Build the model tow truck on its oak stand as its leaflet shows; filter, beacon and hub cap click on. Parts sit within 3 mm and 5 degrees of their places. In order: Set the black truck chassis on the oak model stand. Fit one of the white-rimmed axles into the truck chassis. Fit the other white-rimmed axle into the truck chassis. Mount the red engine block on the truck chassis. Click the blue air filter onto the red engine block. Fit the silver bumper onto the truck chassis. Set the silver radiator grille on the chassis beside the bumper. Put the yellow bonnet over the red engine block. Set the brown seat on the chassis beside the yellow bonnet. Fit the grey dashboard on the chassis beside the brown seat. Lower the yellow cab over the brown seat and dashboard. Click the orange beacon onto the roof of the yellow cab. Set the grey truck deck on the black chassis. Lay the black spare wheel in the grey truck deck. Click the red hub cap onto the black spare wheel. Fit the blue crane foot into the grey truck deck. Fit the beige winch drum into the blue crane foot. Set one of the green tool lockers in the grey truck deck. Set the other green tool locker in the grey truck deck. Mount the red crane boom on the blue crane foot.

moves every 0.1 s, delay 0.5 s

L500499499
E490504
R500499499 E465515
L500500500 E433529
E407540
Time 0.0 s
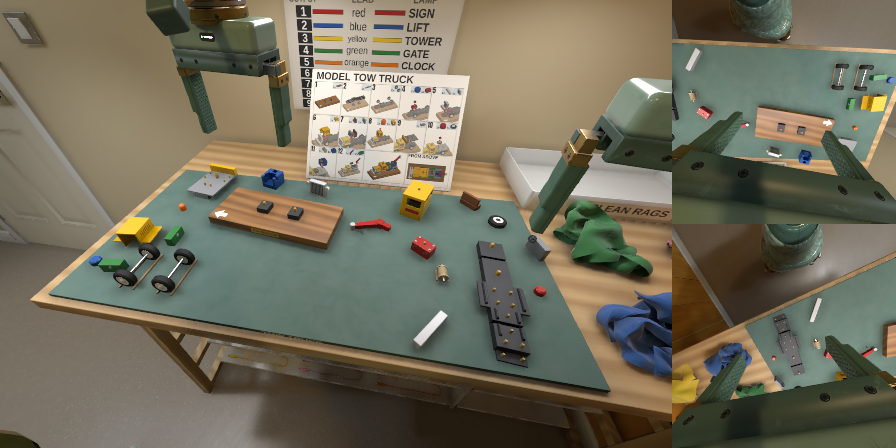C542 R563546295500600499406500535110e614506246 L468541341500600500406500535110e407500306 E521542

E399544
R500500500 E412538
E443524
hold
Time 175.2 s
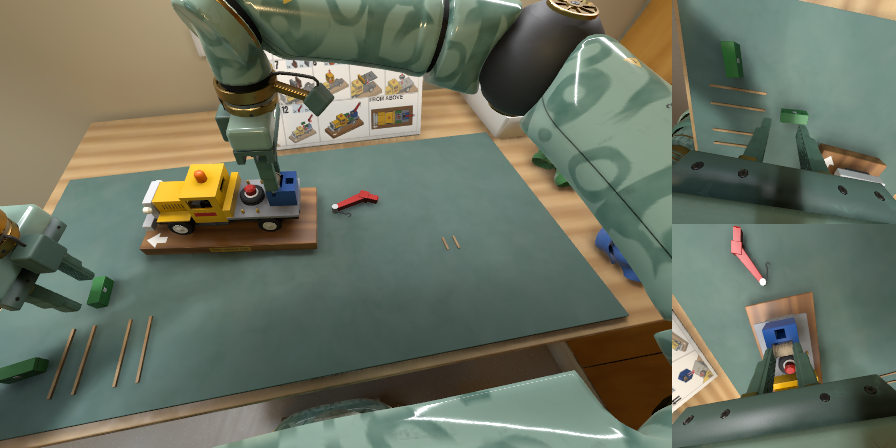C555 R475579327501600499507499400025e546531318 L408595286500600499490501599035e363534231 E490555

R499501499
hold
R499500500
R499501501
hold
R500501501
R501500502
R502501502
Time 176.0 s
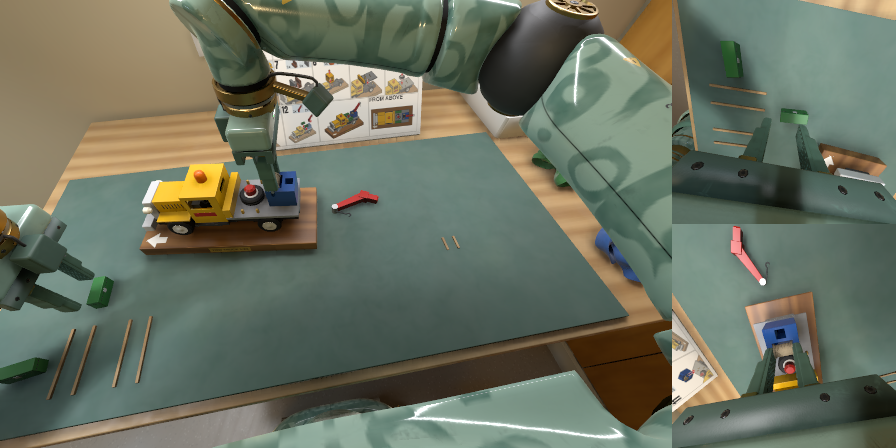C555 R474579327501600499506499400025e545530318 L408595286500600499490501599035e363534230 E490555

hold
R502501501
R503500501
R503501500
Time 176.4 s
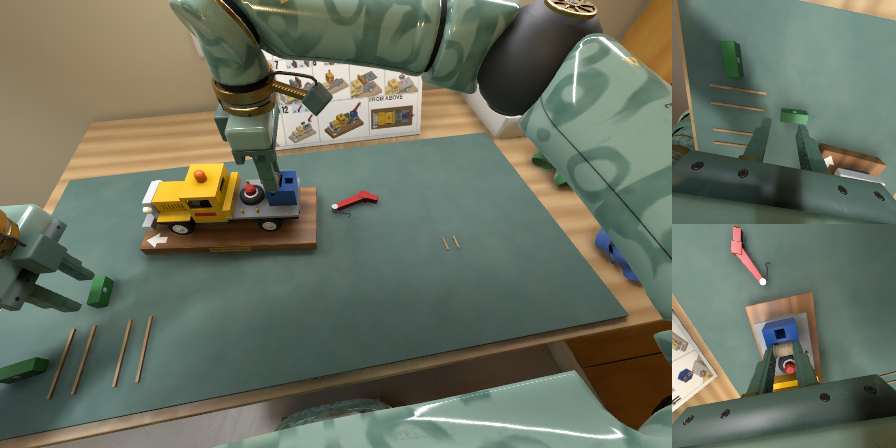C555 R474579327501600499507499400025e545530318 L408595286500600499490501599035e363534231 E490555

hold
R500501499
R500500498
R500501498
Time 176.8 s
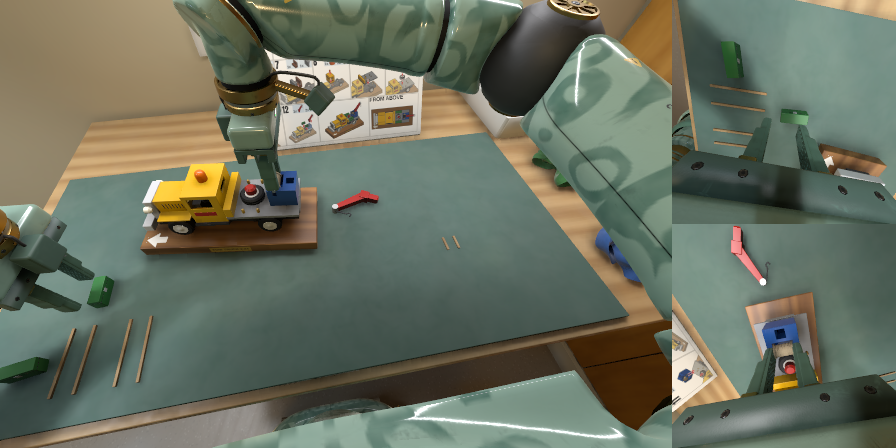C555 R475579327500600499507499400025e546531318 L408595286500600499490501599035e363534231 E490555

R499501498
R497501497
R497500498
R498501499
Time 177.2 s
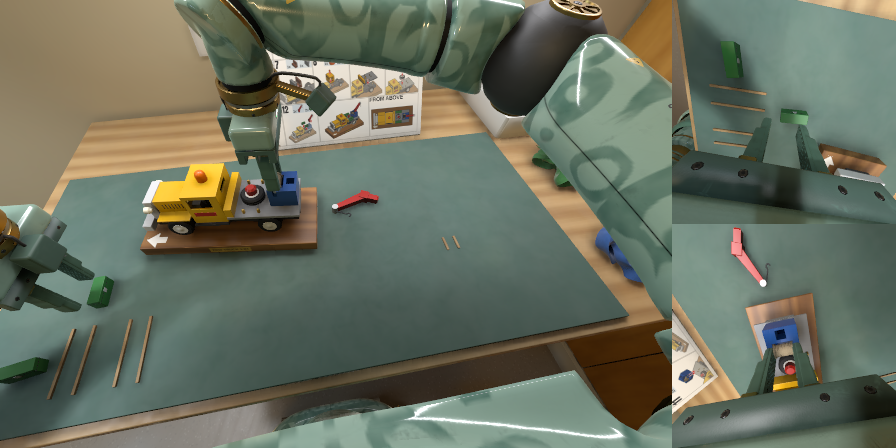C555 R475579327501600499506499400025e546531318 L408595286500600499490501599035e363534230 E490555

R499501500
R498500501
R498500502
R498501503
